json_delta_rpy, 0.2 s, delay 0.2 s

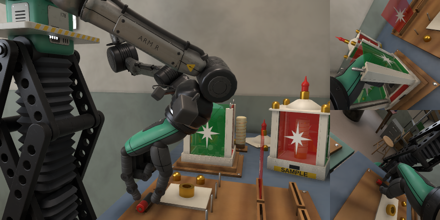R 361 -214 832, -3 9 -100, -100 0 3, 8, tips 15 30 124, 15 63 125, 6 43 74, -10 40 66, -21 39 60. L 433 76 849, 12 20 -97, -98 19 -8, 2, tips 14 -35 124, 16 -60 126, 7 -45 63, -10 -43 57, -22 -41 51. Base. Camera 523 -604 1028, -31 94 -13, 95 31 0

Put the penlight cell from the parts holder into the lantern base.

{"right": {"position": {"x": 0.0, "y": -0.2, "z": -5.7}}, "left": {"grip": 0.00}}
